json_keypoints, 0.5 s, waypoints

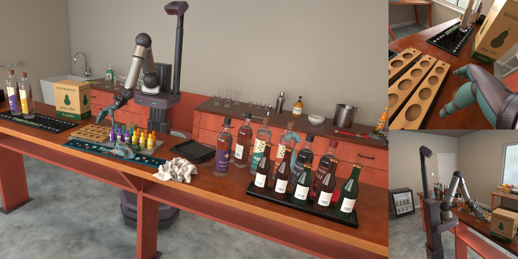R 492 -77 43, 34 4 -94, 11 -99 0, 96, tips 15 -12 123, 21 103 125, 4 106 125, -13 106 122, -28 101 104. Base. Camera 1835 1021 674, -88 -32 -35, -37 92 9
{"arm": {"points": [450.3, -81.4, 155.2, 485.5, -19.2, 42.7, 497.8, -134.5, 42.5], "thumb": [15.1, -12.4, 122.9], "index": [20.6, 103.0, 125.1], "middle": [4.0, 105.8, 125.2], "ring": [-12.7, 105.5, 122.3], "little": [-28.0, 100.9, 104.2]}, "base": [0.0, 0.0, 0.000]}

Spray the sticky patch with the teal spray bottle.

{"arm": {"points": [416.9, -71.2, 215.7, 459.7, -10.4, 105.1, 468.7, -126.0, 105.8], "thumb": [15.2, -11.7, 122.7], "index": [20.6, 105.0, 124.1], "middle": [3.9, 106.3, 125.1], "ring": [-12.7, 107.0, 121.8], "little": [-28.4, 103.7, 102.7]}, "base": [-0.1, 0.0, 0.000]}
